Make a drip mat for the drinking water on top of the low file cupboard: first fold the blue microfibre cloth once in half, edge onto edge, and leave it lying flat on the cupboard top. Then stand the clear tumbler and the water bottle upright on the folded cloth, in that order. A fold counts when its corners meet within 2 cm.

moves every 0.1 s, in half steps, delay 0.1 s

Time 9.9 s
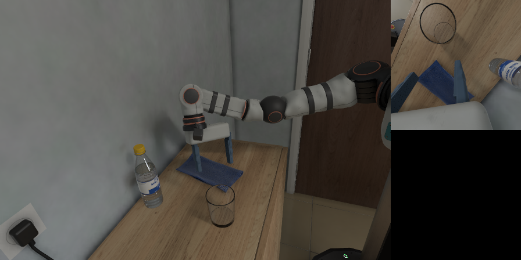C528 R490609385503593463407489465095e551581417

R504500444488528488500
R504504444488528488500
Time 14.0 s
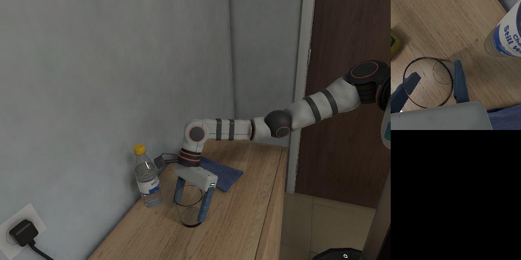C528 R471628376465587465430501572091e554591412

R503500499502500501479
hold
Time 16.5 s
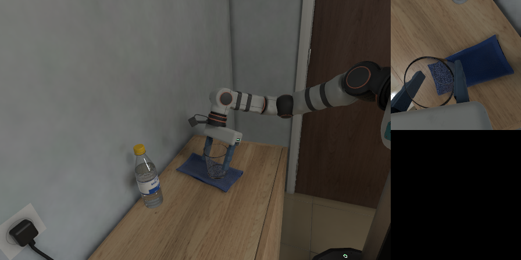C528 R495621416464587465431500572079e573595452

R506528507
R503518499
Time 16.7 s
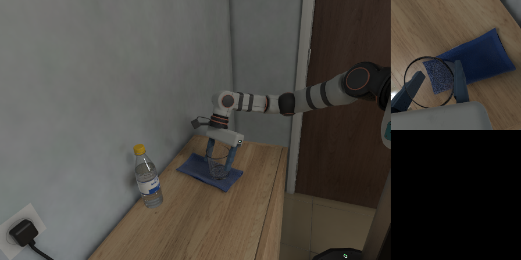C528 R496625417464587465430500572079e576595455

R503506499
hold
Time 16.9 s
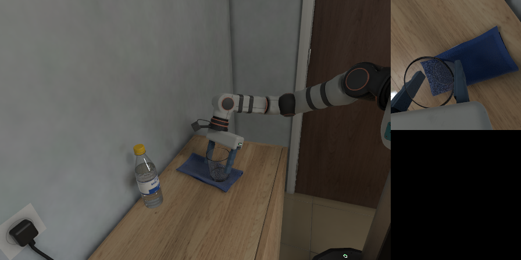C528 R496626417464587465431500572079e577596455

hold
R503500499
R503500499500500500517
hold
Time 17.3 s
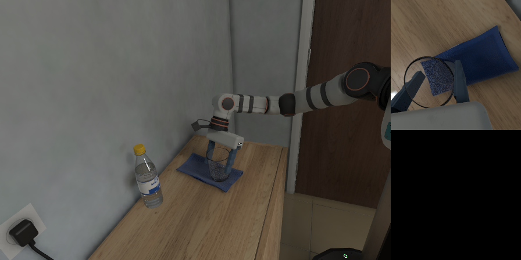C528 R496626417464587465431500572079e577596455

hold
hold
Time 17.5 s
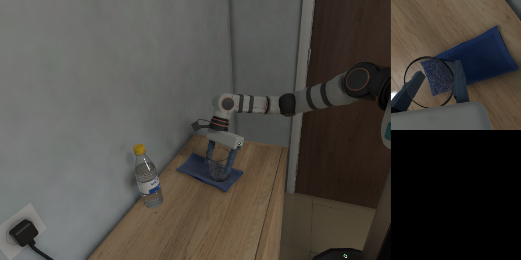C528 R496626417464587465431500572083e577596455

hold
hold
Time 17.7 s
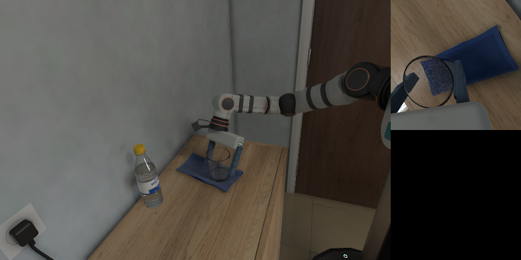C528 R496627418464587465431500572096e577596455

R501496498
R497478503
R495454506
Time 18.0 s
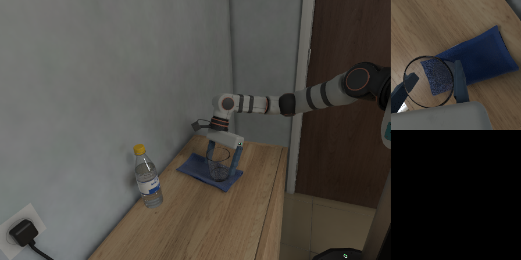C528 R496626418464587465431500572096e576595455

R496430505
R494414499499500502495
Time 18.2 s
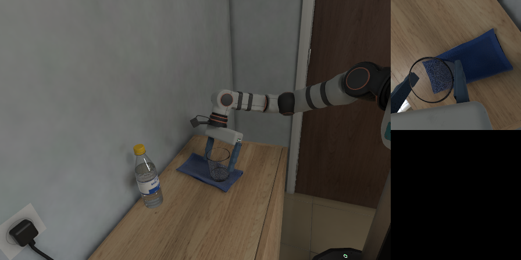C528 R495620419464587465431501572096e574592455

R477414487497506507500
R455424477494512513489
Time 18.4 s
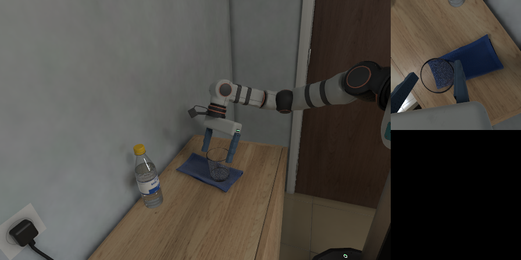C528 R494610418463586465431500572091e570590452

R436438466490516517500
R424448460487520523492
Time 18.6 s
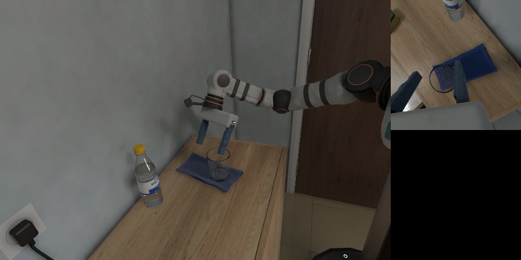C528 R487602416457583464435499576084e566589447

R419450460486522525500
R421450461486522526493
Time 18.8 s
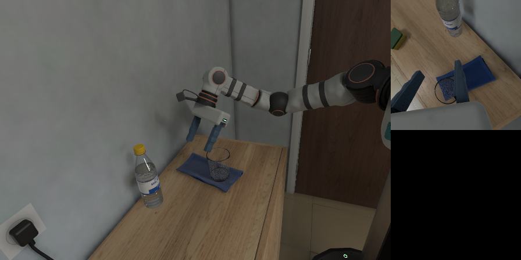C528 R478596411447577464441498581076e561589442

R422450459486522526500
R421450461486520526493
